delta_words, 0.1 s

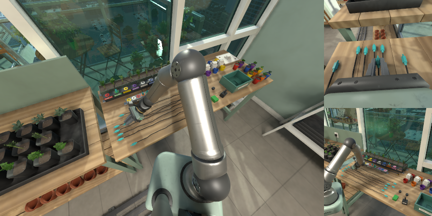R -230 636 316, -71 58 -39, -49 -1 87, 13. Base. Head 11 56. Camera 668, 0 83 56, 100 0 0

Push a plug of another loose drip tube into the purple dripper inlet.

R left 3 up 50 away 2 tipaway 3 ccw 7 tipright 6 close 13 B500500500 E501500
